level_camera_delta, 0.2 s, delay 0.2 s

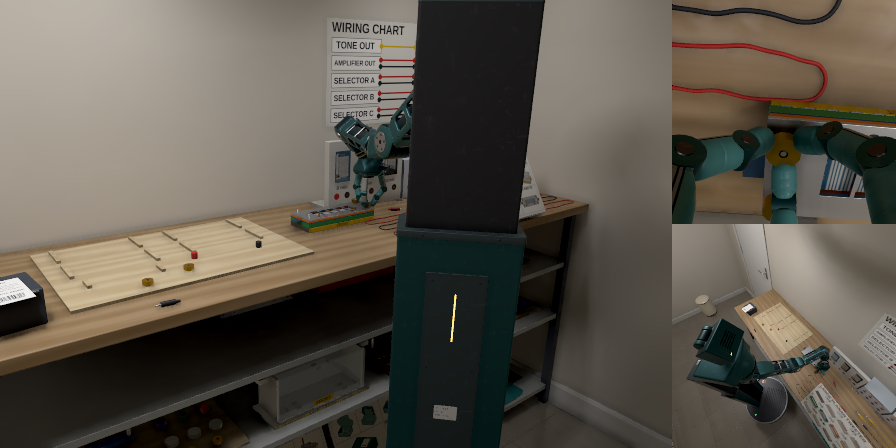R 108 446 1695, 0 100 0, -98 0 -22, 17, tips 0 -17 151, 14 8 151, -15 9 151. Base. Camera 503, 1 29 96, 100 -2 0

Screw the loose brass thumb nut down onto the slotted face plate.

R500499501499501500505t500497500i503501500m498502500
